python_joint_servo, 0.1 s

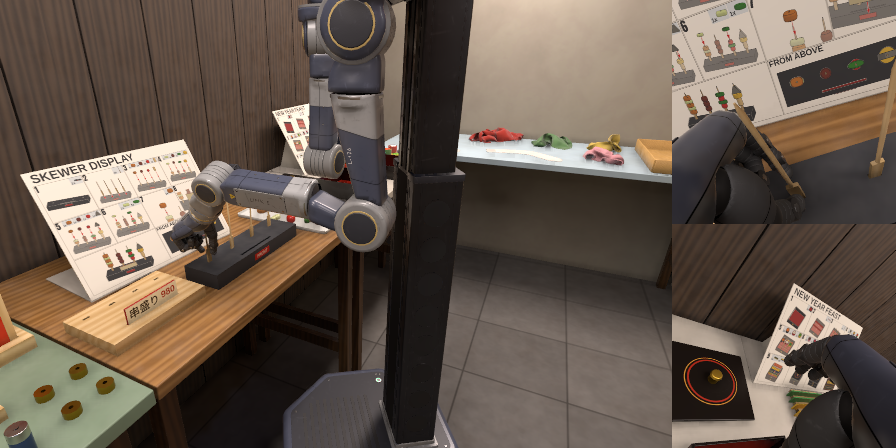R joints 98 3 26 120 45 -87 -47, 41 -560 253, 15 -31 -94, 40 -85 34, 96, tips 15 -12 123, 21 106 124, 4 106 125, -13 107 122, -28 104 102. L joints -20 0 -6 93 18 -58 1, 391 -36 72, -17 -27 -95, -89 46 3, 7, tips 15 -31 124, 16 -63 126, 7 -43 72, -10 -41 64, -22 -40 57. Torso joints 690. Base. Camera 200 857 497, -12 -91 -39, -99 13 -1
right.servo_j([1.718, 0.046, 0.449, 2.102, 0.791, -1.511, -0.814])
right.gripper.move(0.096)
right.move_thumb(0.015, -0.012, 0.123)
right.move_index(0.021, 0.106, 0.124)
right.move_middle(0.004, 0.106, 0.125)
right.move_ring(-0.013, 0.107, 0.122)
right.move_little(-0.028, 0.104, 0.102)
left.servo_j([-0.350, 0.004, -0.112, 1.622, 0.318, -1.006, 0.012])
left.gripper.move(0.007)
left.move_thumb(0.015, -0.031, 0.124)
left.move_index(0.016, -0.063, 0.126)
left.move_middle(0.007, -0.043, 0.072)
left.move_ring(-0.010, -0.041, 0.064)
left.move_little(-0.022, -0.040, 0.057)
torso.move(0.690)
base.move(0.000, 0.000, 0.000)

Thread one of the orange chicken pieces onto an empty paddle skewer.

left.move_index(0.015, -0.063, 0.126)
left.move_middle(0.006, -0.044, 0.075)
left.move_ring(-0.010, -0.041, 0.066)
left.move_little(-0.021, -0.039, 0.060)
